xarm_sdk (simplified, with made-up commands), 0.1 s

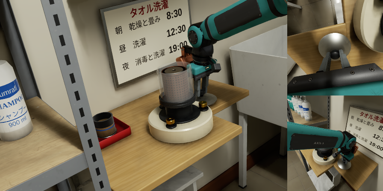R 764 -114 45, 15 -1 -99, 7 100 0, 27. Camera 59 667 518, 74 -54 -40, -64 -75 -16
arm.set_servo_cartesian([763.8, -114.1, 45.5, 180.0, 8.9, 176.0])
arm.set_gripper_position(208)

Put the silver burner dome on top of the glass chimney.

arm.set_servo_cartesian([763.9, -113.5, 55.0, 180.0, 9.0, 176.0])
arm.set_gripper_position(122)
